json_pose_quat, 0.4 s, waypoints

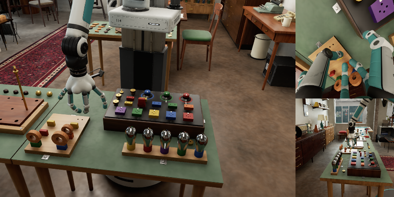R 604 -26 112, -1 0 -100, 98 17 -1, 25, tips 0 -20 146, 78 -25 147, 12 17 146, -12 17 147, -112 -36 130. Base. Camera 1265 424 633, -82 -23 -53, -29 96 3
{"arm": {"position": [0.604, -0.026, 0.112], "rotation": [0.003, -0.643, -0.766, 0.002], "gripper": 0.025, "thumb": [0.000, -0.020, 0.146], "index": [0.078, -0.025, 0.147], "middle": [0.012, 0.017, 0.146], "ring": [-0.012, 0.017, 0.147], "little": [-0.112, -0.036, 0.130]}, "base": [0.000, 0.000, 0.000]}

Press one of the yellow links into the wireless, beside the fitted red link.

{"arm": {"position": [0.631, -0.063, 0.059], "rotation": [0.007, -0.649, -0.761, 0.006], "index": [0.078, -0.026, 0.147], "middle": [0.012, 0.018, 0.146], "ring": [-0.012, 0.017, 0.146]}}
